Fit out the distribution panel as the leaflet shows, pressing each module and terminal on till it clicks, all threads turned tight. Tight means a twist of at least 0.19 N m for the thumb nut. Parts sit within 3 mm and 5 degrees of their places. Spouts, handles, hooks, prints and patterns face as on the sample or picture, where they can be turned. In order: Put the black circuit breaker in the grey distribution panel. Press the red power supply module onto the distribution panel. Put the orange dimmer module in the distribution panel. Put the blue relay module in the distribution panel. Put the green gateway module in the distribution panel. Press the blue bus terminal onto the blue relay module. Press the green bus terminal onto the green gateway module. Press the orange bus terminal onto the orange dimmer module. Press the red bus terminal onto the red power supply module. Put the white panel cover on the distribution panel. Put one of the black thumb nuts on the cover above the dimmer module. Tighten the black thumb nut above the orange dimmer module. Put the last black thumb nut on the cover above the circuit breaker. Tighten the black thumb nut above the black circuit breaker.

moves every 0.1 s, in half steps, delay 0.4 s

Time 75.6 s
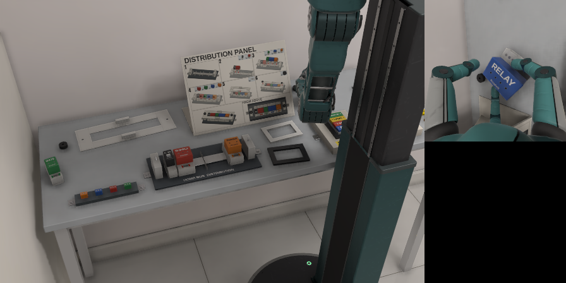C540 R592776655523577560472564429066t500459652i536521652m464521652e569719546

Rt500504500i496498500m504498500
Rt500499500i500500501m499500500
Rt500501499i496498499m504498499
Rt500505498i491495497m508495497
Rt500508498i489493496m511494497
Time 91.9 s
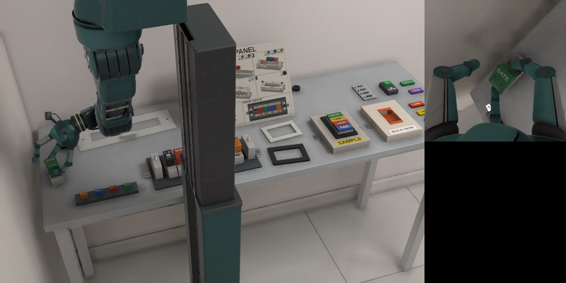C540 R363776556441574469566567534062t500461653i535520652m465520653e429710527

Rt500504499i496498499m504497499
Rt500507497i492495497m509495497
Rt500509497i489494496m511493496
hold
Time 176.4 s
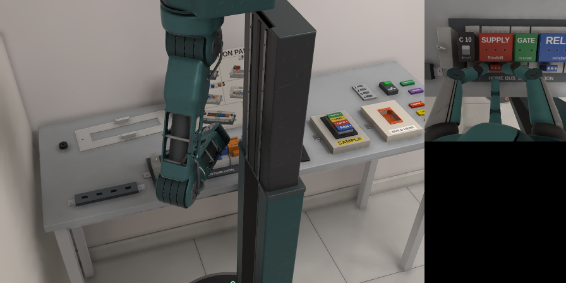C540 R474776552489592539596520481029t500477653i520512652m481511652e475716465

R499494510477500494500t500505500i496497500m504498500
R498498502492500499500t500505500i496498500m504498500
Rt500505500i496498500m505497500
Rt500505500i496498500
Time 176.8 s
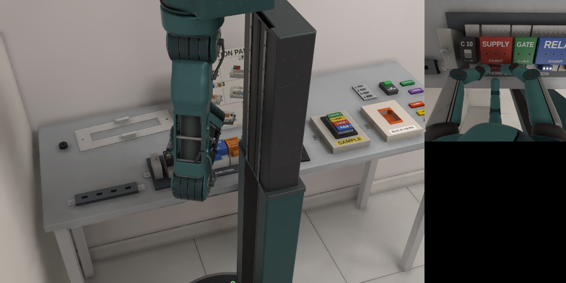C540 R474773554496599513597507477020t500482653i516509652m484509652e484720477

Rt500505500i496498500m505497500
Rt500505500i496497500m505497500
Rt500506500i496497500m505497500
R500504500t500505500i495497500m505497500
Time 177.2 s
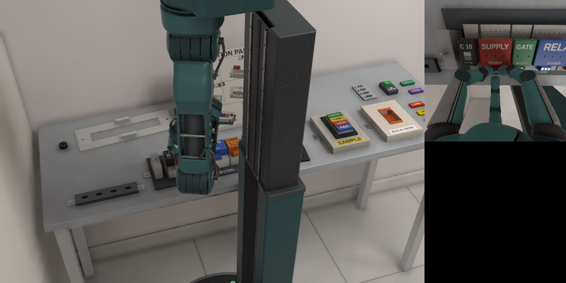C540 R473772554497599510597505477009t500488653i512507652m489506653e485721479

R500508498502502500500i495497499
R500510498t500506497i494497497m507496496
R500512500t500506497m507496496
R500514500t500510495i490494494m512493493
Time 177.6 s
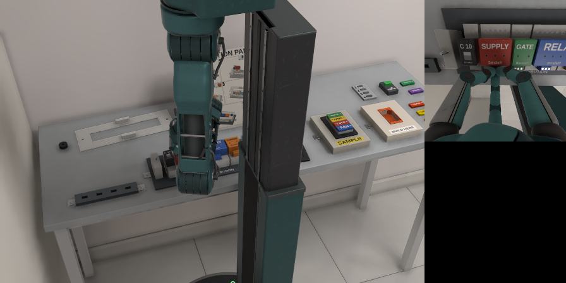C540 R473773554496599510597506477000t500492654i508505653m493504654e485721479

R500520500t500523485i473484479m528484477
R502524500t500533475i462478463m539478461
R502528500498500498500t500534475i462478462m539477459
R502530500t500533475
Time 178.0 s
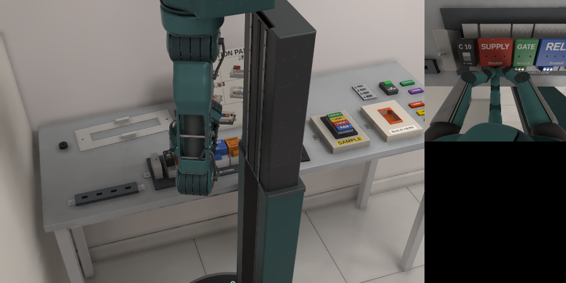C540 R473774554496599511597506476000t500493653i507504653m493504654e485721478

Ri463479463
Rt500532476
hold
hold
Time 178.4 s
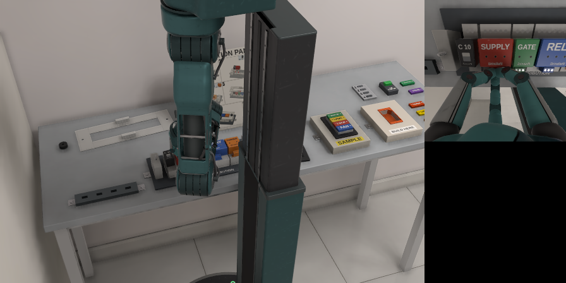C540 R473774554496599512597507476000t500495652i505503651m494503653e485721478

R500516498
R500506498
R500494498
R502482498
R500466500
R496460504t500532476i464479464m538478461
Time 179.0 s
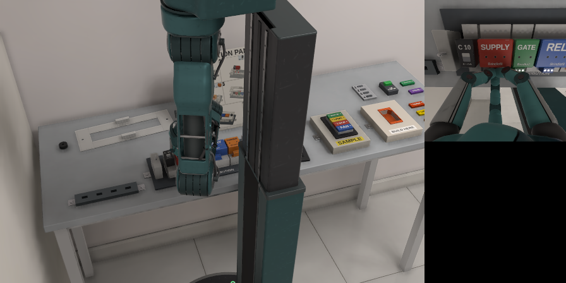C540 R473774554496599511597506476000t500495652i505503652m495503653e485721478

R478462528500504500500t500511492i481489485m521488483
R460468555498508498500t500471505i520512504m483510503
R442474581496512498500t500437503i555532503m448530502
R431478591496516496500t500434501i553531503m441534500
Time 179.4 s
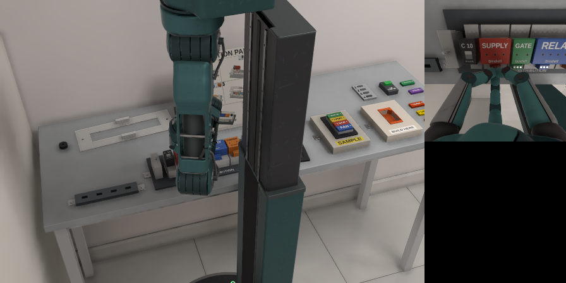C540 R473769554497599511597506476000t500495652i505503652m495503653e485721479

R425478594498518496500i545526497m453527497
R425476592500518496500t500482495i521512495
R426476590500518496500
R427476592500518496500t500498499
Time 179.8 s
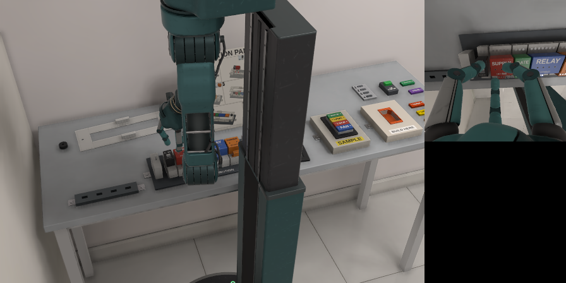C540 R463763569500600508595503469090t500442657i545526658m457525658e487723495

R427476592500518496500
R427474592500520494500
R425474592500520494500
R426474590502520494500
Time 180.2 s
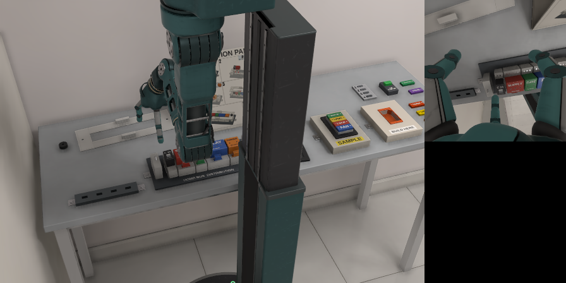C540 R448758588504600507590499456134t500424653i565538653m435538653e481721516

R432476581502518496500
R443480570504516496500
R460486551504512498500
R472490532502508498500
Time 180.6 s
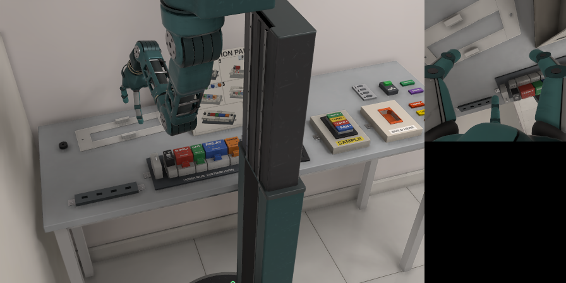C540 R433753607510599505583495444135t500424653i565538653m434538653e469712536

R487496515
hold
R502500500502500500500
hold
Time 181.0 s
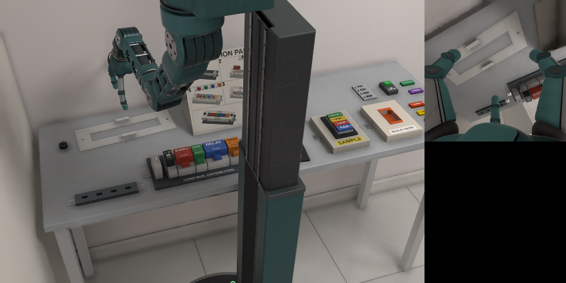C540 R424750618513599505577493437135t500424653i565538653m434538653e461702547

hold
R500502500
R500510500e500510500
R500526500e500526500
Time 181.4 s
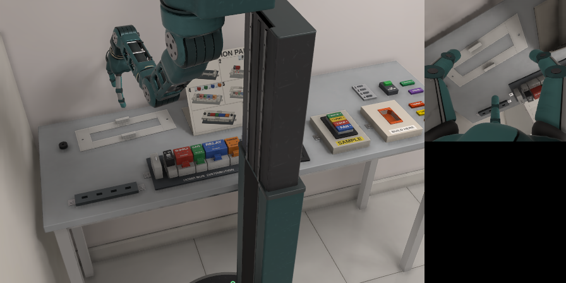C540 R423750619513599505577493436135t500424653i565538653m434538653e460702547

R500542500e500542500
R500552500e502548500
R500556500e502548498
R500552500e502546498
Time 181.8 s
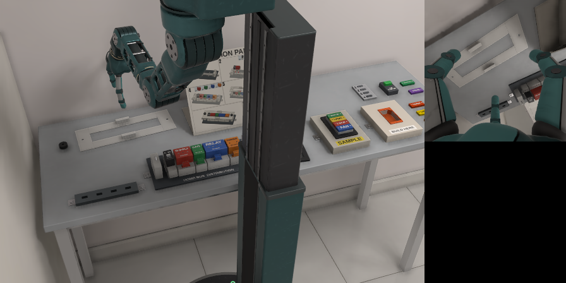C540 R423752619513599505577493436135t500424653i565538653m434538653e460704547

R500542500e500544500
R500528500e500542502
hold
hold
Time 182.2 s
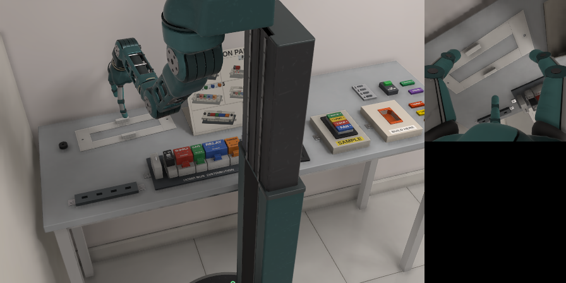C540 R423763619513599505577493436135t500424653i565538653m434538653e460714547

hold
hold
hold
R500514498
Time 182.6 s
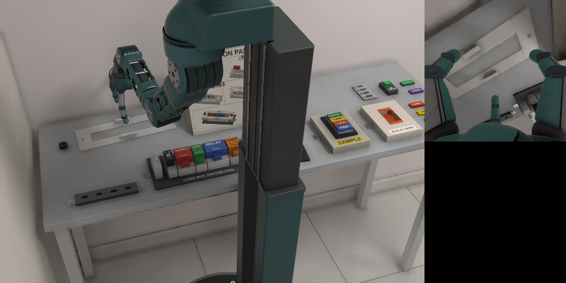C540 R423766619513599505577493436135t500424653i565538653m434538653e460719547

R500528498
R500542498
R500548498
R500542498498500500500
R500530498
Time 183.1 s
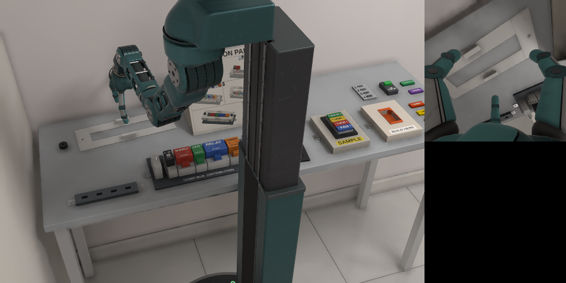C540 R423768619513599505577493436135t500424653i565538653m434538653e460719547

R500514500
R500506500
hold
R500500500
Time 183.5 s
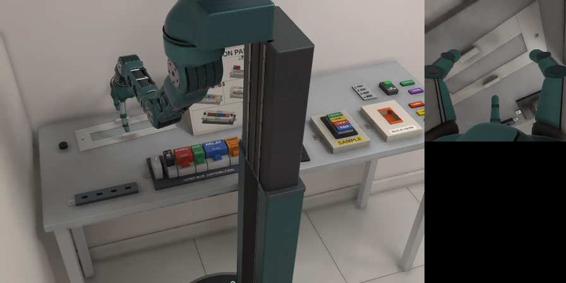C540 R423777619513599504577492436135t500424653i565538653m434538653e461719547

R500502500
R500512502
R500522504502500500500
R500526504
R500526502
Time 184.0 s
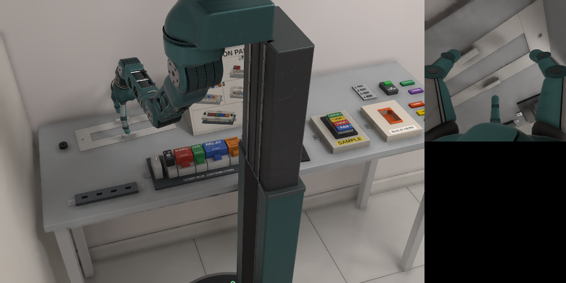C540 R423778619513599504577493436135t500424653i565538653m434538653e461719547

R500524500
R500520500
R500512500
hold
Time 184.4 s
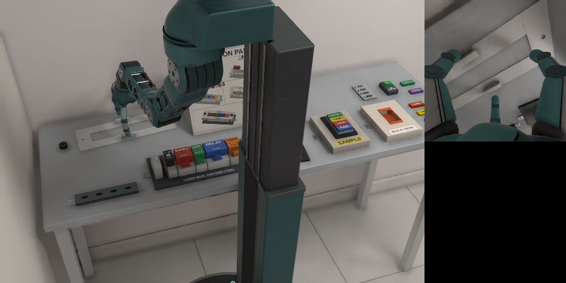C540 R423782619513599505577493436135t500424653i565538653m434538653e460719547

hold
hold
Rt500507500i495497500m504497500
Rt500512500i491495500m509495500
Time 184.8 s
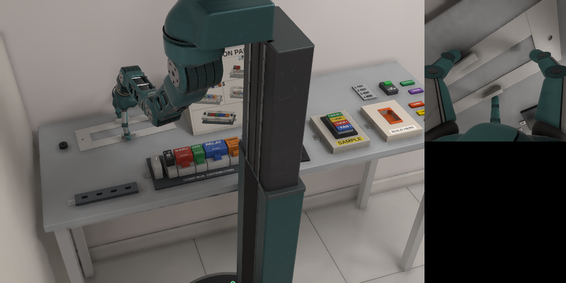C540 R423786619513599505577493436135t500424653i565538653m434538653e460719547

Rt500512500i490494500m510494500
Rt500502500i490494500m510494500
Rt500497501i499499501m503498501
Rt500503501i495497501m509495502
Rt500510502i491495501m513492502
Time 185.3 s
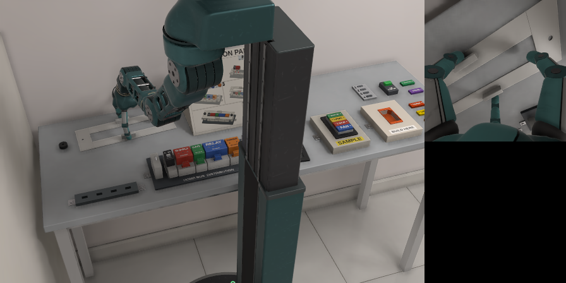C540 R423786619513599505577493436120t500431652i558533653m439535652e460719547

Rt500512501i488493500m514492501
Rt500516500i488493499m517490500
Rt500517500i491495499m518489500
Rt500515500m518489500
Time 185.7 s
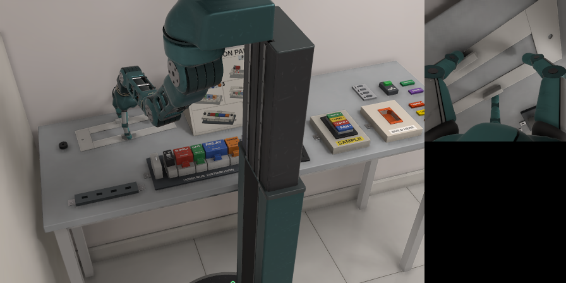C540 R423786619513599505577493436115t500429653i551530654m442534653e460719547

Rm518488500
hold
R500492500
R500476500
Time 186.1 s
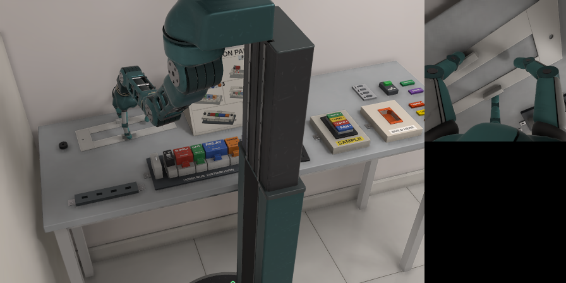C540 R423786619513599505577493436104t500431652i539522653m441534653e460719547

R500450500t500514501i501501500m517488500
R500426500500500502500t500513501m516489500
R504410494i502501500m516489500
R513410481500502500500t500512501i502501500m515490500
R527430458498506498500i503502500m514490500
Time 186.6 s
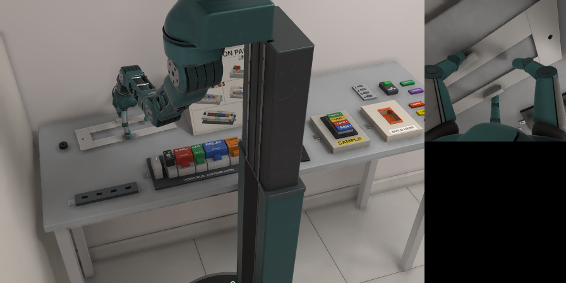C540 R424783619513599505577493436104t500431652i538522653m442534653e461719547

R547460428498512496500m514490500
R563480409498514496500i501501500m514489500
R573486404498514496500t500514501i498499500m516488501
R580488410498512496500i497498500m517487501
